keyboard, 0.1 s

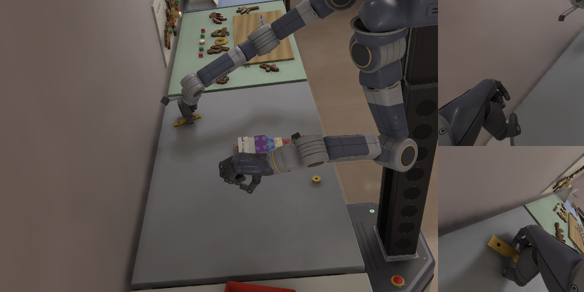R -253 945 1442, 0 100 0, -40 0 92, 11, tips 18 28 107, 18 65 108, 7 44 67, -9 40 59, -21 40 54. L -72 782 863, -54 84 -4, 81 51 -28, 18, tips 17 -24 107, 17 -70 108, 6 -44 74, -10 -40 66, -21 -39 60. Base. Camera 944, -8 60 80, 99 14 0

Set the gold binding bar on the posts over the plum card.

R> d3 r10 s3 q1 x11 little 0 1 -1
